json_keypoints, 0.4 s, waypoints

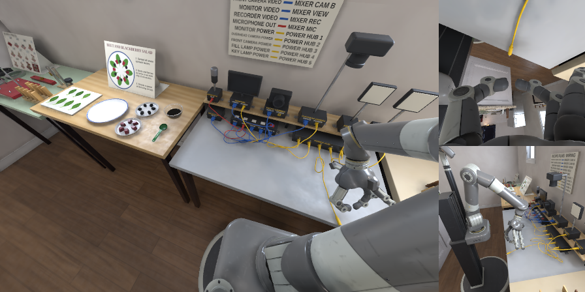R 307 -248 114, -49 -32 -81, 43 -90 9, 12, tips 0 -19 158, 30 122 159, 0 16 160, -30 123 158. Base. Head 16 52. Camera 12 177 700, 59 17 -79, 28 -96 0
{"arm": {"points": [365.6, -209.9, 211.1, 299.8, -233.8, 112.4, 313.4, -262.3, 115.3], "thumb": [0.0, -18.7, 157.6], "index": [30.3, 121.9, 159.5], "middle": [0.0, 16.3, 160.0], "ring": [-30.3, 123.2, 158.4]}, "base": [0.0, 0.0, 0.000], "head": [0.281, 0.906]}

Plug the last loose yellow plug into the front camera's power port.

{"arm": {"points": [361.6, -221.0, 105.7, 294.3, -241.6, 7.1, 307.2, -271.8, 10.1], "thumb": [0.0, -19.4, 157.6], "index": [30.3, 125.5, 155.9], "middle": [0.0, 16.5, 160.2], "ring": [-30.3, 124.9, 156.7]}, "head": [0.282, 0.906]}
